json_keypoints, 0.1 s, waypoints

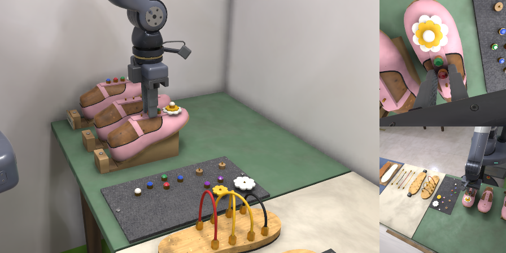R 475 -110 129, 1 0 -100, -27 -96 0, 20. Camera -65 -781 508, 64 63 -44, 71 -70 2
{"arm": {"points": [473.9, -109.9, 248.7, 480.4, -90.9, 128.8, 469.7, -129.4, 128.7]}}

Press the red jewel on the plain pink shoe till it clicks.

{"arm": {"points": [473.8, -109.3, 262.3, 480.0, -91.4, 142.2, 469.5, -129.1, 142.4]}}
